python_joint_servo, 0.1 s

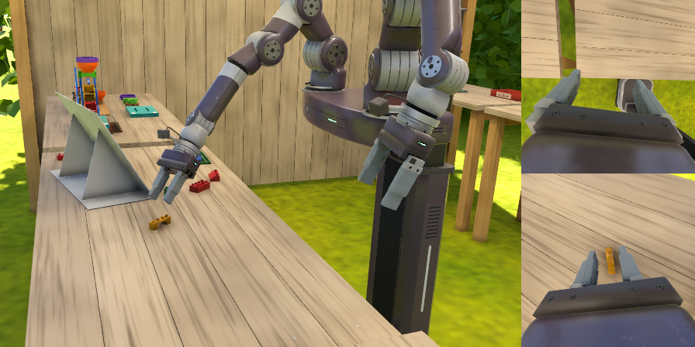R joints -10 34 89 20 100 19 58, 571 -20 80, 55 43 -72, 62 -78 1, 39. L joints 71 27 9 115 41 37 70, 262 496 244, 37 -13 -92, -10 -99 10, 94. Torso joints 758. Base. Camera 753 1294 543, -31 -91 -29, -95 31 3
right.servo_j([-0.183, 0.600, 1.551, 0.344, 1.749, 0.335, 1.012])
right.gripper.move(0.039)
left.servo_j([1.233, 0.474, 0.159, 2.001, 0.718, 0.640, 1.216])
left.gripper.move(0.094)
torso.move(0.758)
base.move(0.000, 0.000, 0.000)

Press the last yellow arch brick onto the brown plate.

right.servo_j([-0.181, 0.599, 1.552, 0.344, 1.748, 0.337, 1.011])
